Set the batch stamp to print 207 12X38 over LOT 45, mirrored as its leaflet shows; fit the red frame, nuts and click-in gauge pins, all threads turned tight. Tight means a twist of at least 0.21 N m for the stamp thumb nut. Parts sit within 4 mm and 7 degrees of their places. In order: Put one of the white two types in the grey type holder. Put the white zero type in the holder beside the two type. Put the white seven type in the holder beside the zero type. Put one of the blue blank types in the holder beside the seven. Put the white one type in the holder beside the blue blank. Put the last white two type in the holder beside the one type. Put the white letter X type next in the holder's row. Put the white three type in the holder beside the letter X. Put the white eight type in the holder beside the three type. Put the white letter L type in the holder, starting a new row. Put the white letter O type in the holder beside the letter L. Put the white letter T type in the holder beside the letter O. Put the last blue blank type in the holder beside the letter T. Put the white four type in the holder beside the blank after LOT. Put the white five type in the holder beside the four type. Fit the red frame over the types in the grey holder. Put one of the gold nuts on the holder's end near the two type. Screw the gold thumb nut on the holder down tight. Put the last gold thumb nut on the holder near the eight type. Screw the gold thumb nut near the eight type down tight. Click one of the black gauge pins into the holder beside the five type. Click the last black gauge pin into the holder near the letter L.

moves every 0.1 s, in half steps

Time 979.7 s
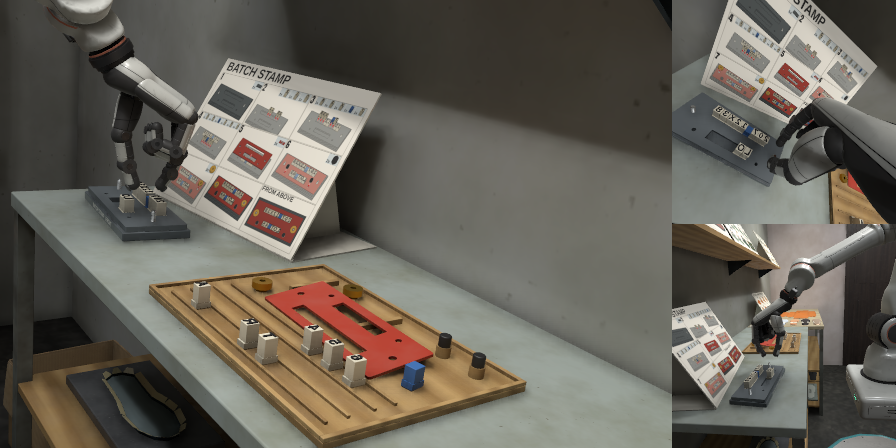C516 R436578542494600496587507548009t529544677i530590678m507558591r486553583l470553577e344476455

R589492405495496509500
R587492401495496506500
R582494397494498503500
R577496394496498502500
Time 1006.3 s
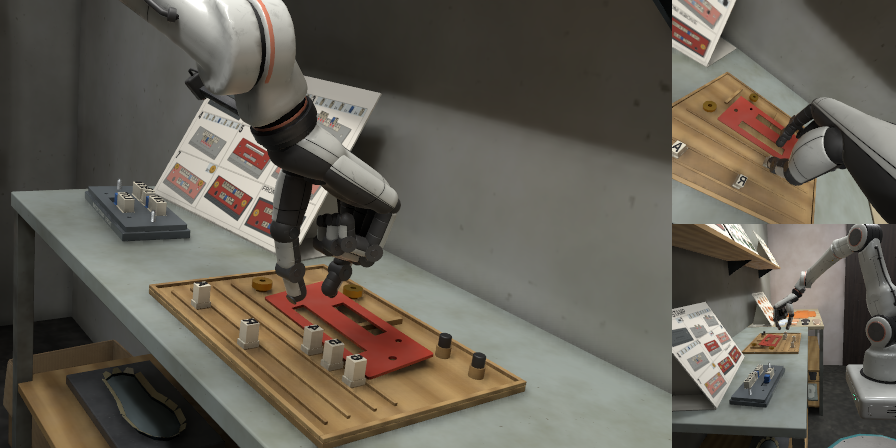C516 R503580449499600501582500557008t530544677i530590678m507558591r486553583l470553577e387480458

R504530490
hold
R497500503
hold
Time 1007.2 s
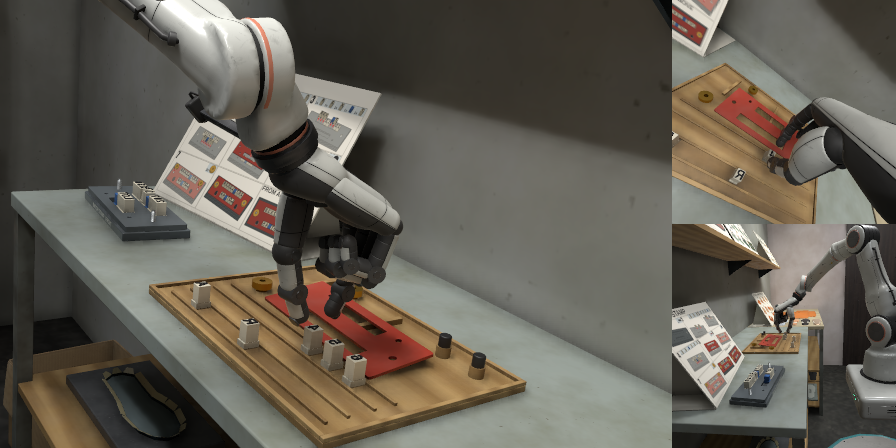C516 R503584448500600499582500557008t530544677i530590678m507558591r486553583l470553577e389480458

R497498503
hold
hold
R499510499
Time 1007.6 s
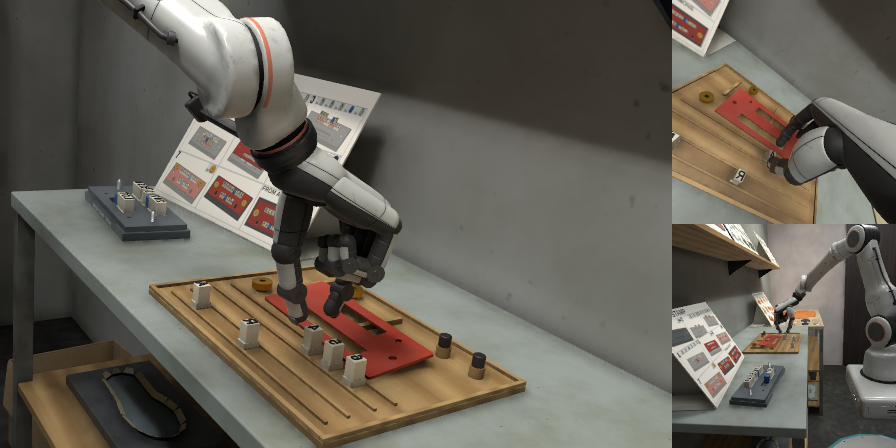C516 R503584448500600499582500557008t530544677i530590678m507558591r486553583l470553577e388480458

R499524499501498501500
R497530500
R499526501
R497516500
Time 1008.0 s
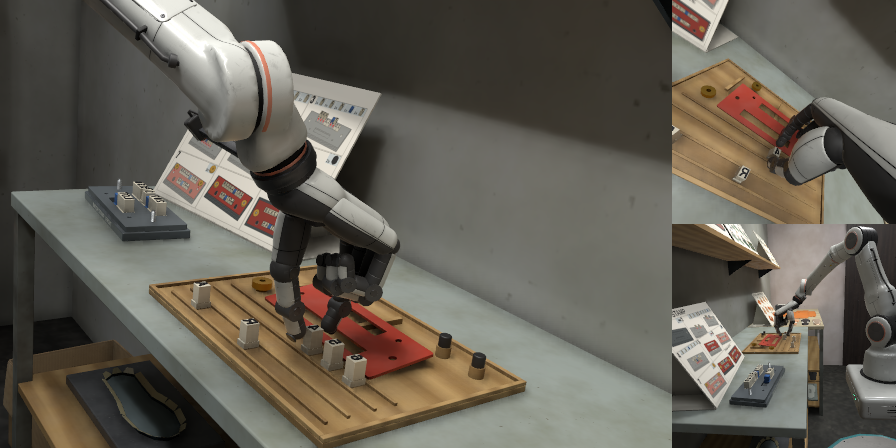C516 R503590448499600500582500558008t530544677i530590678m507558591r486553583l470553577e391481457

hold
hold
hold
R499498501t499505500i500493500
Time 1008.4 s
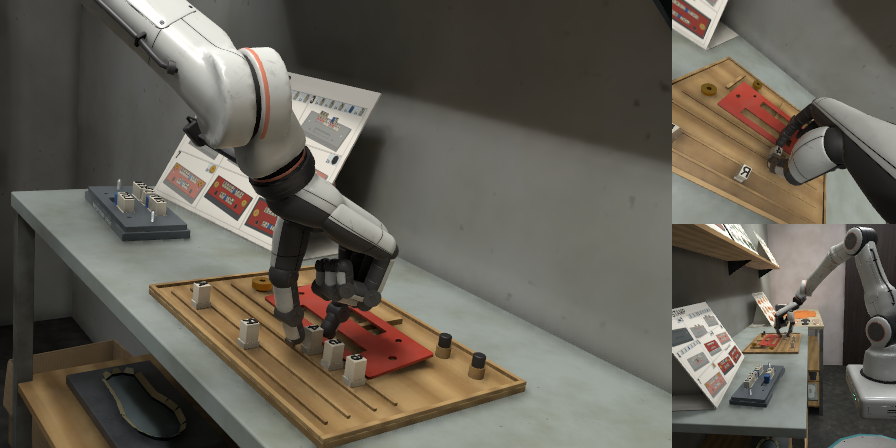C516 R503591448499600500582500558008t530544677i530590678m507558591r486553583l470553577e391481457

hold
hold
Ri500498500
Rt500502500i500497500
Rt500503500i499496499
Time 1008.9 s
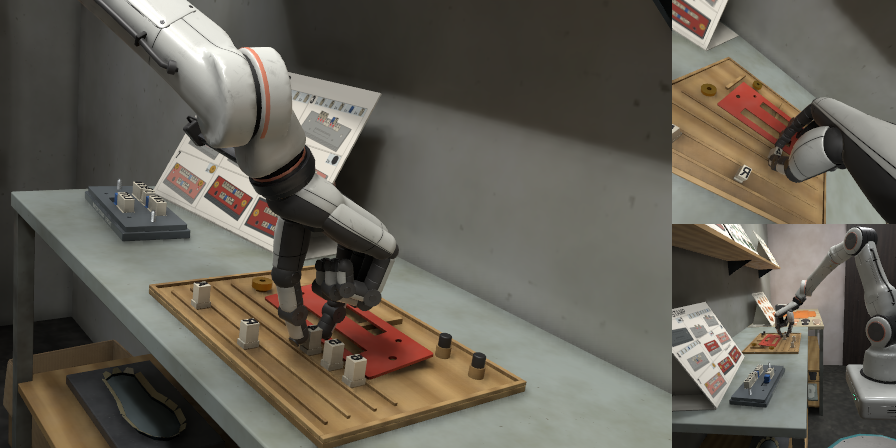C516 R503591448500600500582500558001t529548677i530583679m507558591r486553583l470553577e391481457

Rt500504500i499495499
Rt500505499i499494498
Rt501505499i500494498
Rt502505498i501495498
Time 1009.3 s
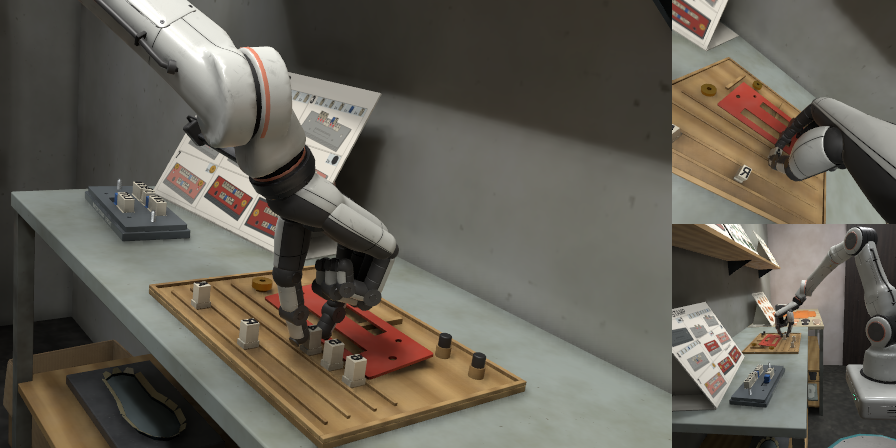C516 R503591448500600500582500558000t529549678i530582678m507558591r486553583l470553577e391481457

hold
hold
R499472501
R495446506
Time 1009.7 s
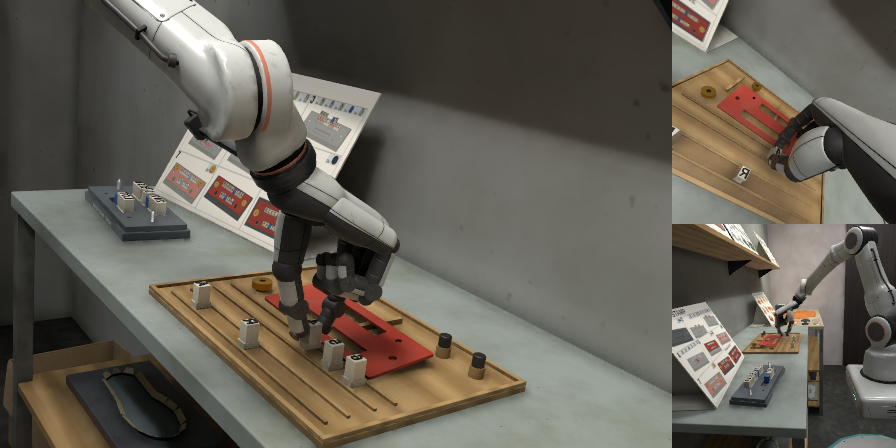C516 R503587448500600500582500557000t530549677i531583678m507558591r486553583l470553577e391481457

R482428529
R468432560500502500500
R451450593
R439478609
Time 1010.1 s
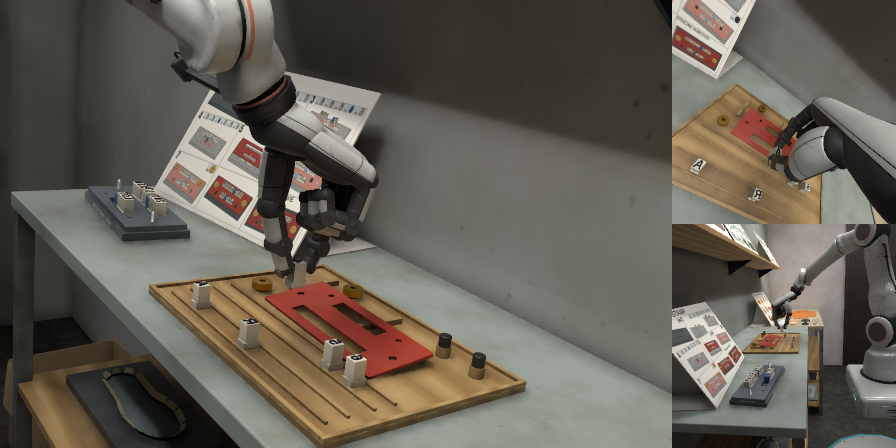C516 R495575463500600500582500557000t530549677i531583678m507558591r486553583l470553577e378476463

R434492618501502501500
R435494617
R435494617501502501500
R435494614
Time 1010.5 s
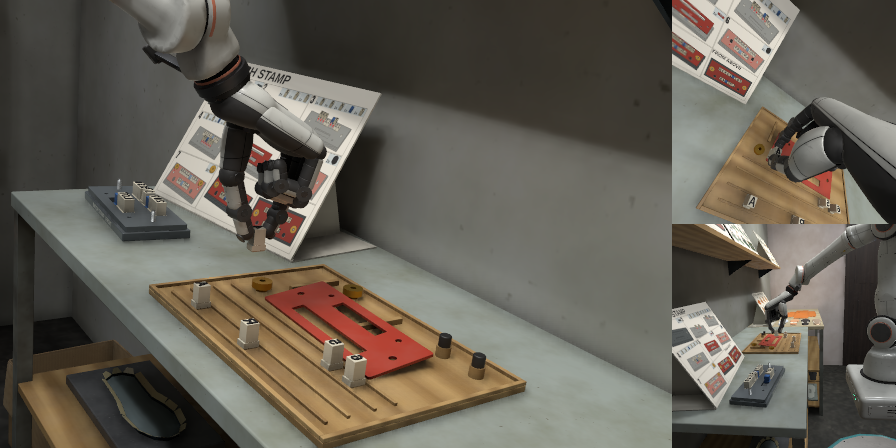C516 R483574485500600500584500555000t530549677i531583678m507558591r486553583l470553577e361474469

R431494615
R427496614501502501500
R426498609
R422498610
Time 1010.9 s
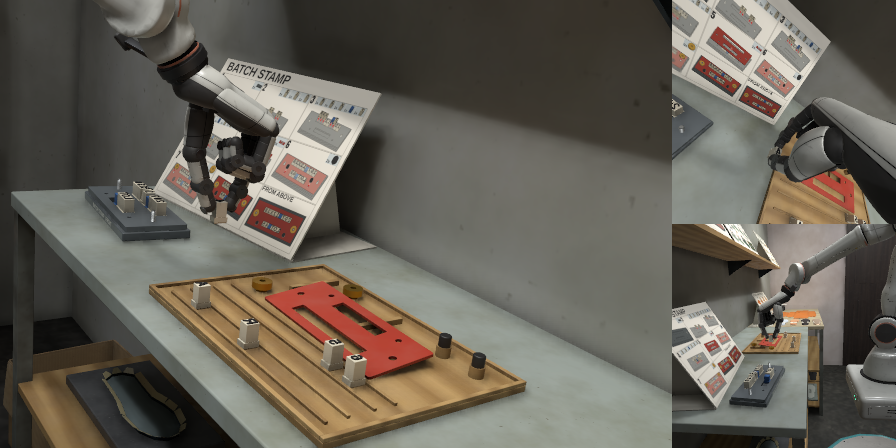C516 R465574513500600499584501554000t530549677i531583678m507558591r486553583l470553577e347474467

R421498606504502501500
R418500603
R413502602503502503500
R413502599
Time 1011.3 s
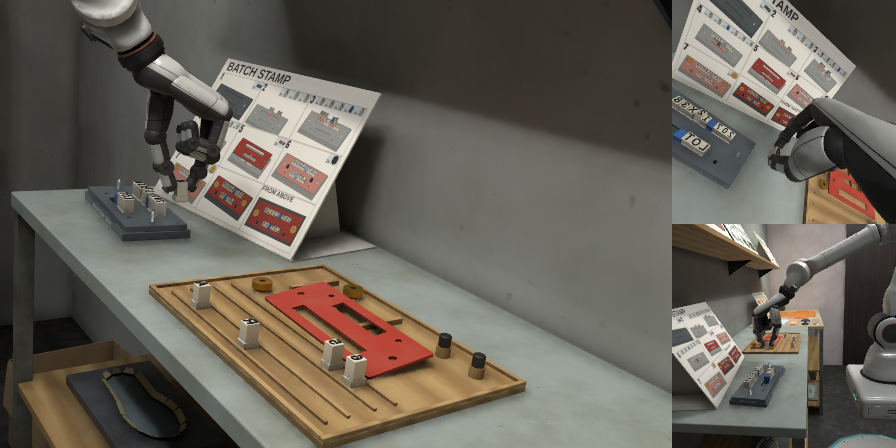C516 R447574536500600499585500552000t530549677i531583678m507558591r486553583l470553577e341476459

R410502600503502503500
R407504597503502503500
R407506597503502503500
R409508595502502504500
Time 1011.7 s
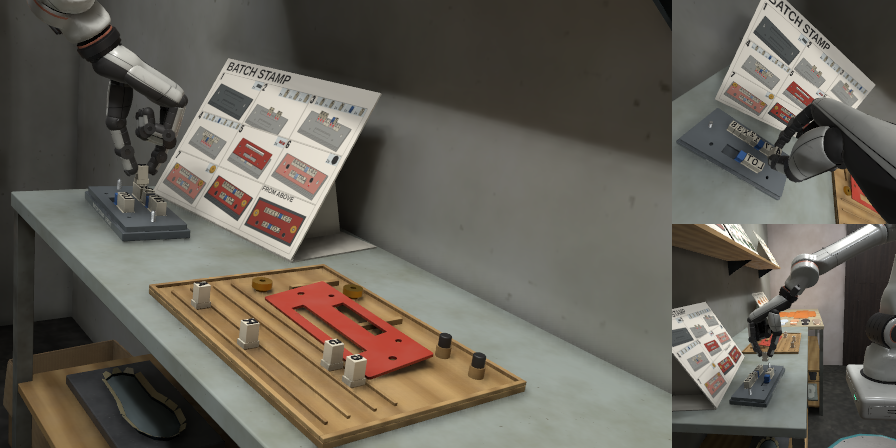C516 R427575557501600500586499551000t530549677i531583678m507558591r486553583l470553577e346476454

R421522582502502504500
R435536566
R466546529
R492544500
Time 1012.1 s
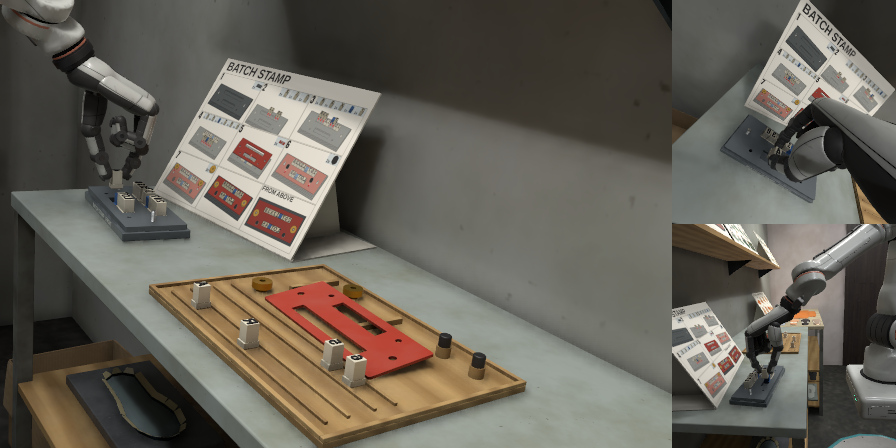C516 R416583568501600499586500550000t530549677i531583678m507558591r486553583l470553577e353474460

R504526490
R505510494
R503500497501502501500
hold
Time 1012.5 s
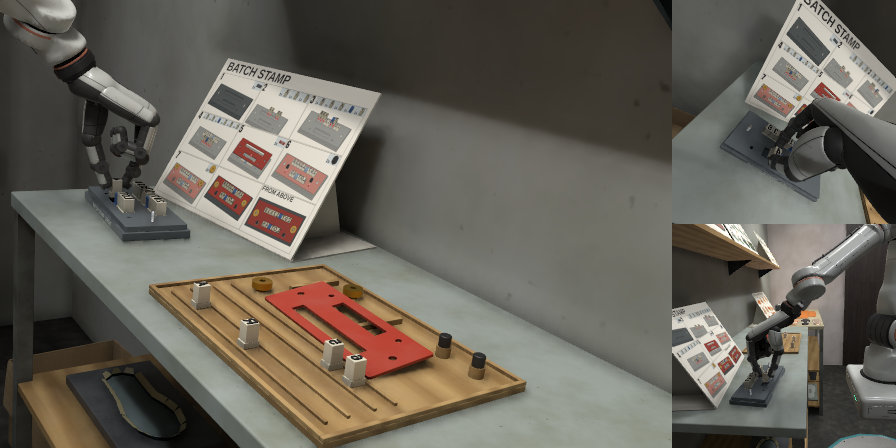C516 R416585567499600500587500550000t530549677i531583678m507558591r486553583l470553577e353474461

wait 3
R503500497
R504500496
hold
hold
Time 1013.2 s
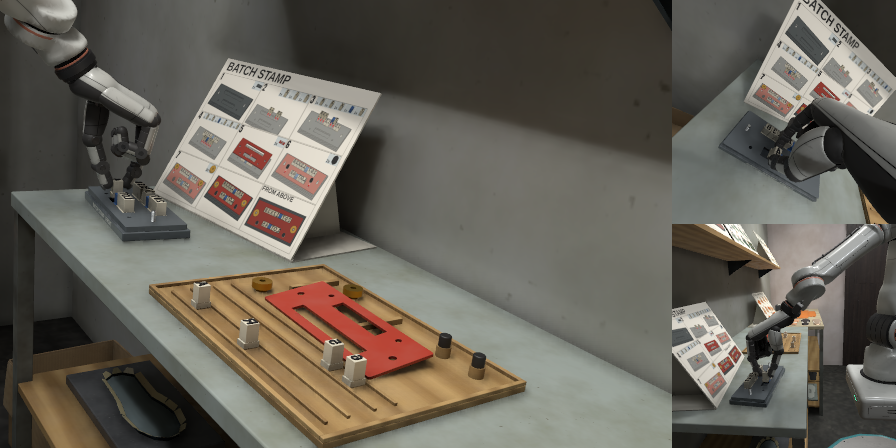C516 R417585567499600500587500550000t530549677i531583678m507558591r486553583l470553577e353474461

hold
R501504499499498499500
R503508497496498499500
R504508498
R506508500
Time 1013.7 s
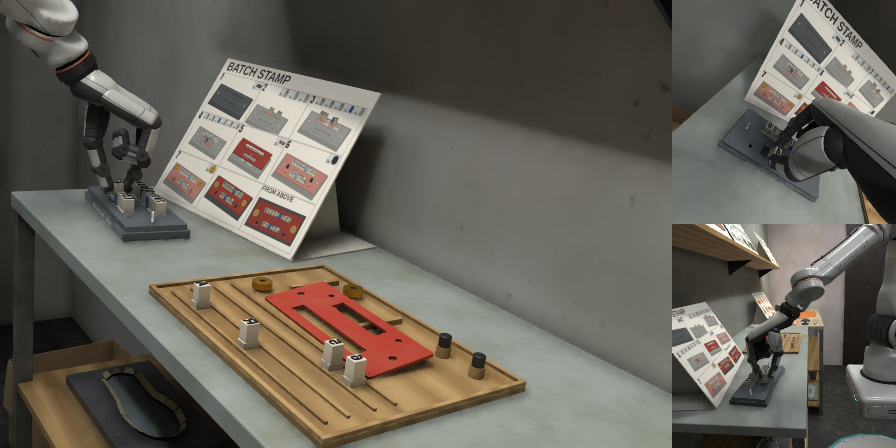C516 R417586566500600498586501551000t530549677i531583678m507558591r486553583l470553577e354474462

R503508497
R500508497
R500506497
R500506497
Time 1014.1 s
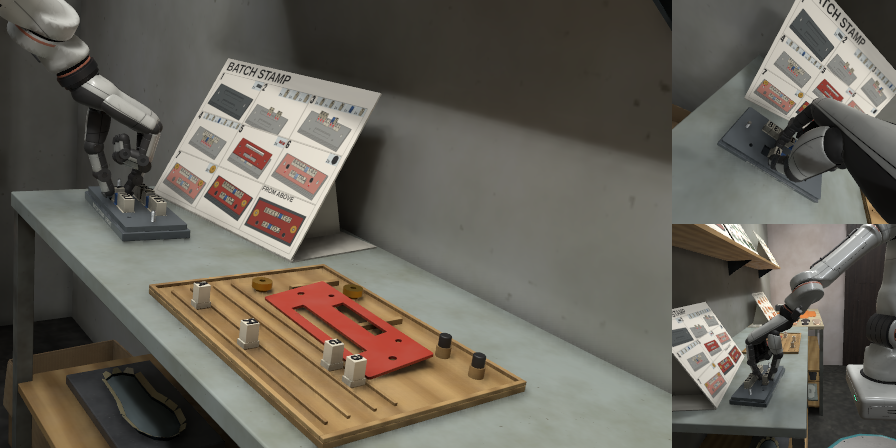C516 R417588566500600498586501551000t530549677i531583678m507558591r486553583l470553577e354474463

hold
R501500499
hold
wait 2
Rt502492500i500507500
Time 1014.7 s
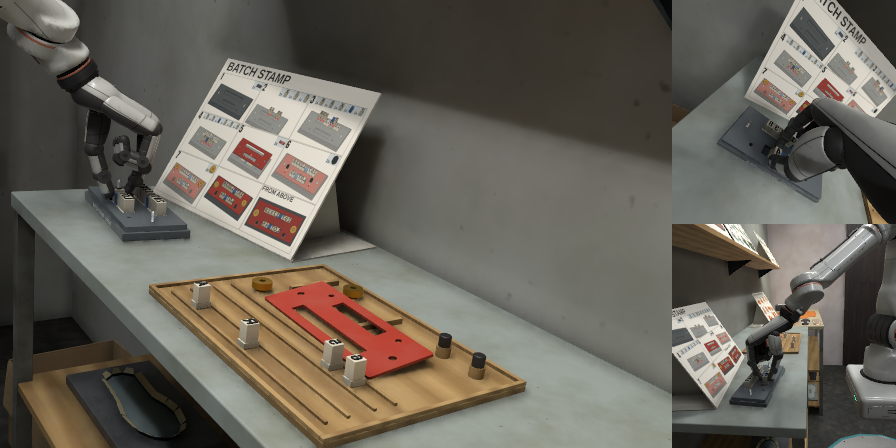C516 R418589566500600498586501551000t530549677i531583678m507558591r486553583l470553577e354474463

Rt503488499
Rt504485499i500507500
Rt500497500
Rt498504501
